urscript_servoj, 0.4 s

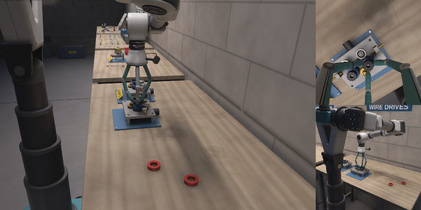R joints 82 15 -106 100 -102 74 60, 373 66 916, 0 0 -100, -88 -47 0, 33, tips 0 -23 199, 19 12 199, -20 11 199. Torso joints 487. Base. Camera 308 -872 1281, 15 91 -38, 99 -15 2
servoj([1.4293, 0.2610, -1.8528, 1.7535, -1.7734, 1.2893, 1.0483])
rq_move(207)
set_thumb([0.000, -0.023, 0.199])
set_index([0.019, 0.012, 0.199])
set_middle([-0.020, 0.011, 0.199])
set_torso([0.487])
set_base([0.000, 0.000, 0.0000])

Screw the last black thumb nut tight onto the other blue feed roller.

servoj([1.4752, 0.2458, -1.9077, 1.7534, -1.7391, 1.2398, 0.0219])
rq_move(206)
set_middle([-0.020, 0.012, 0.199])
set_base([0.000, 0.000, 0.0002])
